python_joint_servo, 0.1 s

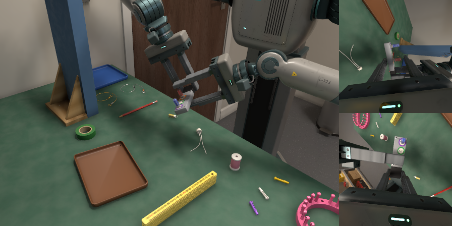R joints 104 39 -109 114 -62 54 42, 508 -60 153, -17 47 -87, 31 -81 -50, 37. L joints 67 40 -77 125 58 -40 -67, 558 -45 158, 31 -81 -50, 25 -44 86, 62. Torso joints 664. Camera 1154 358 570, -66 -50 -55, -61 79 2
right.servo_j([1.823, 0.674, -1.910, 1.983, -1.081, 0.940, 0.735])
right.gripper.move(0.037)
left.servo_j([1.171, 0.697, -1.339, 2.176, 1.007, -0.698, -1.161])
left.gripper.move(0.062)
torso.move(0.664)

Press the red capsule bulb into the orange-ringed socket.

right.servo_j([1.824, 0.675, -1.910, 1.985, -1.082, 0.939, 0.736])
right.gripper.move(0.027)
left.servo_j([1.221, 0.777, -1.334, 2.245, 1.089, -0.723, -1.172])
